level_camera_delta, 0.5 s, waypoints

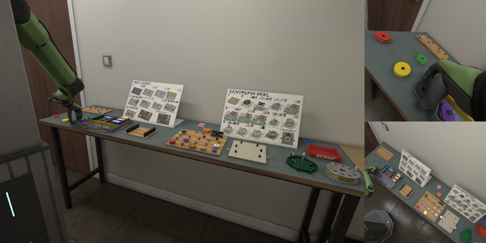R -703 435 1232, 0 100 0, 10 0 99, 59, tips 15 10 125, 24 84 125, 6 84 126, -10 40 66. Base. Camera 455, 1 32 95, 100 -3 0

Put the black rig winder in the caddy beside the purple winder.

R500505500500499500490t500504500i500495500m500496500r500500499
